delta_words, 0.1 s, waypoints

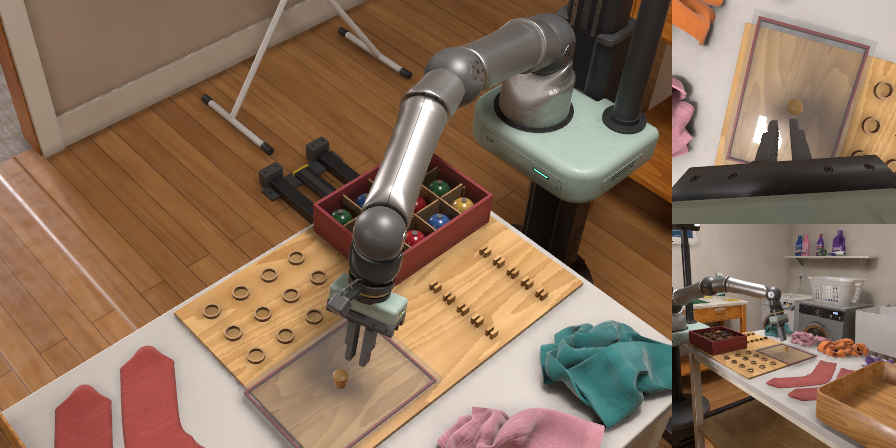R 23 1194 884, -14 96 -24, -87 0 49, 14. Base. Camera 1275, -1 72 70, 100 1 0

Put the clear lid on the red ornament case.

R right 0 tipaway 0 B500501500
